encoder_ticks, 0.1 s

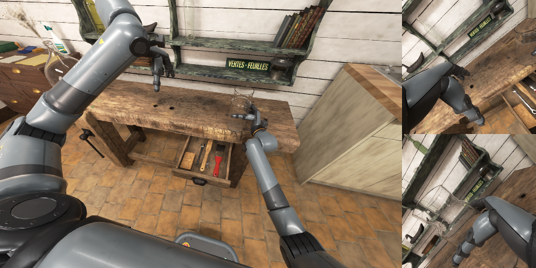R joints 19 7 -19 84 11 -9 92, 718 -42 875, 48 87 0, 87 -48 0, 96, tips 17 -21 118, 30 113 121, 6 109 123, -18 111 119. L joints 44 67 -14 120 64 -97 44, 569 271 1065, 0 0 -100, -100 0 0, 96, tips 17 13 122, 29 -106 123, 6 -107 125, -18 -107 121. Torso joints 554. Camera 127 19 1307, 65 16 -74, 24 -97 0
2262,2124,1827,3008,2175,1948,3090,96,17,-21,118,30,113,121,6,109,123,-18,111,119,2547,2810,1894,3411,2771,945,2554,96,17,13,122,29,-106,123,6,-107,125,-18,-107,121,554

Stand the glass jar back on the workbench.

2241,2160,1822,3045,2192,1944,3100,96,17,-36,108,32,130,107,6,127,111,-20,129,106,2547,2810,1895,3412,2771,945,2555,96,17,13,122,29,-106,123,6,-107,125,-18,-107,121,554
